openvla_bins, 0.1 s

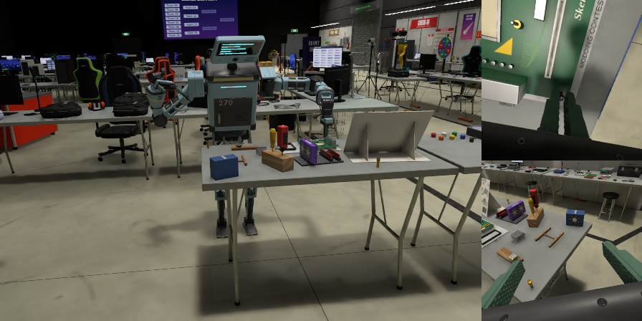R -413 -416 2182, 60 55 -58, -72 6 -70, 110. L 549 -160 2320, 2 95 30, -11 -30 95, 8. Base. Camera 611, -2 -95 -30

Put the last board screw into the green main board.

128 128 128 128 128 128 255 128 130 128 128 128 128 0 128 128 128
